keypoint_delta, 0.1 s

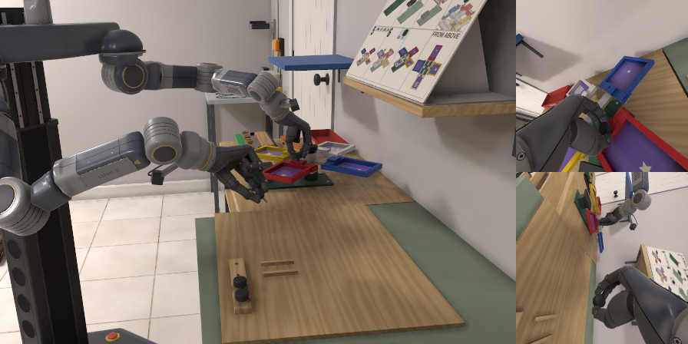R -8 360 980, 69 71 -10, 33 -19 92, 18, tips 15 29 124, 24 62 126, 7 63 125, -10 43 56, -22 42 51. L 110 409 1439, -1 100 0, -81 0 -58, 17, tips 16 -30 124, 23 -63 125, 6 -61 125, -10 -40 61, -21 -39 55. Base. Camera 517, -1 31 95, 100 2 0

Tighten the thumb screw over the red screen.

R500500500505498513495503486t502514496i498491497m500496499r500500500l501499500 L501501501507500517490500481t501471488i498514495m500513494r500500498l500500498 B500500500
